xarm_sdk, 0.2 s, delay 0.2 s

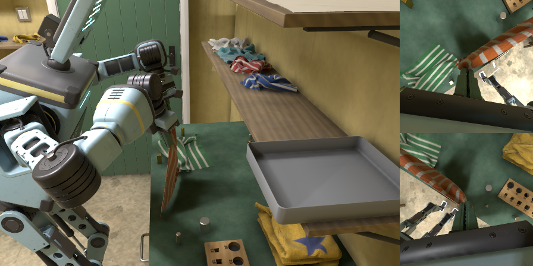R 426 -210 1124, 25 25 -94, 71 -70 0, 2. L 425 69 1109, 24 -24 -94, -71 -71 0, 2. Base. Camera 434 -1056 1600, 9 88 -47, 99 -10 0
right.set_servo_cartesian([426.1, -209.8, 1123.7, -180.0, -20.7, 45.3])
right.set_gripper_position(14)
left.set_servo_cartesian([425.3, 69.3, 1108.6, 179.9, -19.8, -45.0])
left.set_gripper_position(19)
base.move(0.0, 0.0, 0.0)

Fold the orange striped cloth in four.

right.set_servo_cartesian([425.8, -210.8, 1129.8, -179.6, -20.3, 44.7])
right.set_gripper_position(27)
left.set_servo_cartesian([425.5, 69.0, 1112.5, 180.0, -19.7, -45.0])
left.set_gripper_position(41)
base.move(0.0, -0.2, 0.0)
